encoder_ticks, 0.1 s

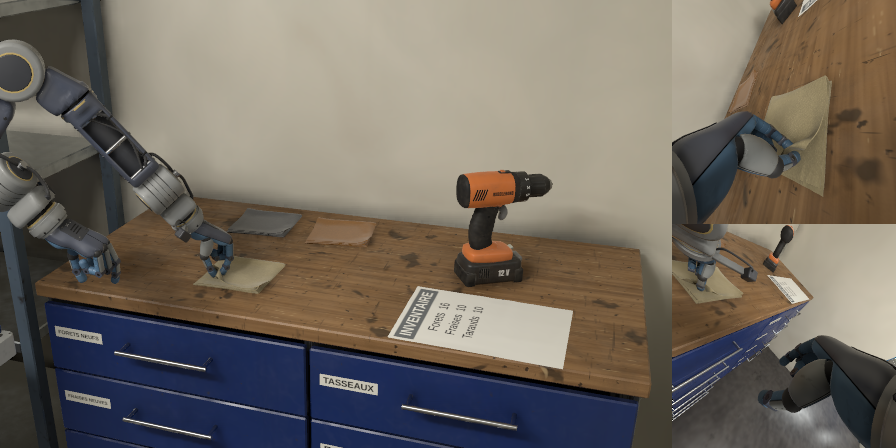R joints -42 8 8 126 -64 20 99, 530 189 1148, 0 17 -98, 98 17 3, 28, tips 13 12 104, 13 67 105, 5 37 63, -9 34 56. L joints 46 28 11 115 -83 12 91, 613 462 1046, -2 -2 -100, -64 -76 3, 0, tips 13 -32 103, 14 -49 104, 5 -36 59, -8 -34 53. Torso joints 631. Camera 1283 -813 1726, -29 88 -38, 95 31 0
1575,2143,2139,3476,1322,2278,3170,28,13,12,104,13,67,105,5,37,63,-9,34,56,2572,2372,2171,3358,1104,2186,3080,0,13,-32,103,14,-49,104,5,-36,59,-8,-34,53,631

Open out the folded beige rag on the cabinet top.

1575,2143,2139,3476,1323,2278,3170,28,13,11,104,13,67,105,5,37,63,-9,34,56,2574,2375,2174,3352,1112,2188,3070,1,13,-30,104,13,-50,106,5,-36,63,-8,-34,55,631
